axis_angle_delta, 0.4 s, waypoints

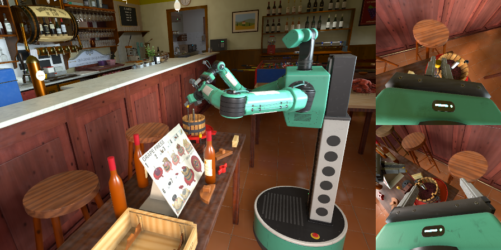R 710 -72 340, 57 58 -58, 71 -71 -1, 110. L 702 152 274, 73 -41 -55, -49 -87 -1, 16. Base. Camera 158 1475 665, 36 -87 -35, -93 -36 -6

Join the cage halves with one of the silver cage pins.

right position: 0.0 0.0 0.0
left position: 0.0 0.0 -0.9; rotation: -0.72 -0.69 0.01 0.6; gripper: 0.0
base: 0.0 0.0 0.0
